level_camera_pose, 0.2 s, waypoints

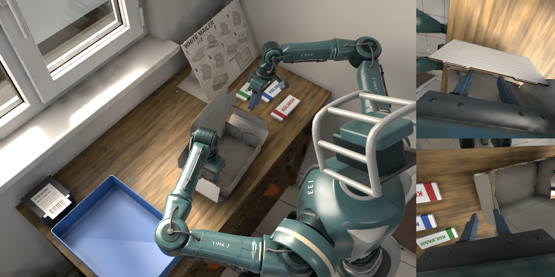R 165 1034 906, -21 95 -22, -51 -30 -81, 35. L -3 1104 647, 2 100 -2, -84 3 54, 53. Base. Camera 1185, 0 81 59, 100 0 0
R541759477479595478449470419035 L499776412502600498416503554053 B500500500

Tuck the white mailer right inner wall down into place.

R546764483478592468450461423050 L500778412503600498416504554054
